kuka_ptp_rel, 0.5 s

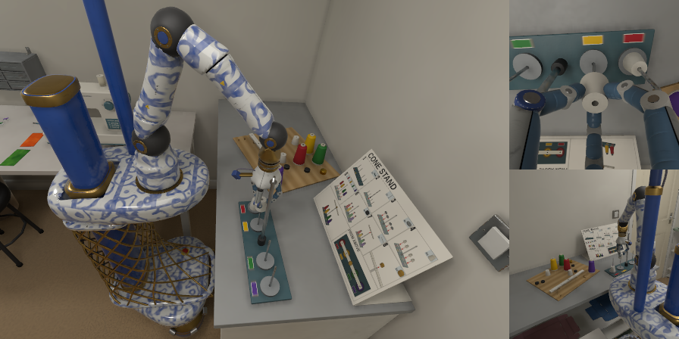R joints 26 15 4 120 -1 45 -81, 408 -138 999, 0 1 -100, 50 87 1, 24, tips 0 -20 146, 18 10 146, -17 10 146. Torso joints 578. Base. Camera 274 -671 1603, 13 74 -66, 99 -10 9

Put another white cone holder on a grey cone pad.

PTP_REL {A1 -0.37, A2 9.13, A3 -0.44, A4 2.90, A5 -1.07, A6 -12.05, A7 0.78}
GRIP(9.6)
SET_index({index_x -0.8, index_y 1.5, index_z -0.3})
